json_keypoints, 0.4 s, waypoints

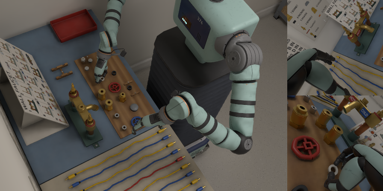R 395 -149 9, -5 8 -100, 86 51 0, 9, tips 14 23 91, 15 53 92, 5 37 55. L 410 254 245, 0 0 -100, -94 34 0, 81, tips 13 10 103, 18 -89 104, 3 -90 105. Base. Camera 813 695 1458, -32 -40 -86, -86 50 9
{"right": {"points": [400.1, -158.9, 128.0, 382.0, -156.9, 8.5, 407.3, -141.9, 8.6], "thumb": [14.5, 23.2, 90.9], "index": [15.2, 53.1, 92.0], "middle": [5.4, 37.2, 54.9]}, "left": {"points": [410.6, 253.4, 364.9, 363.1, 270.6, 245.0, 457.7, 236.4, 244.8], "thumb": [12.7, 10.3, 103.3], "index": [17.8, -89.0, 104.3], "middle": [3.4, -89.5, 105.2]}, "base": [0.0, 0.0, 0.000]}

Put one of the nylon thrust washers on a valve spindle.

{"right": {"points": [422.1, -131.5, 169.8, 404.5, -128.2, 50.5, 426.9, -114.9, 50.4], "thumb": [13.6, 24.3, 89.8], "index": [15.8, 49.2, 90.6], "middle": [5.4, 37.2, 56.9]}, "left": {"points": [410.6, 253.5, 364.6, 363.1, 270.8, 244.7, 457.7, 236.6, 244.5]}, "base": [-0.1, 0.0, 0.000]}
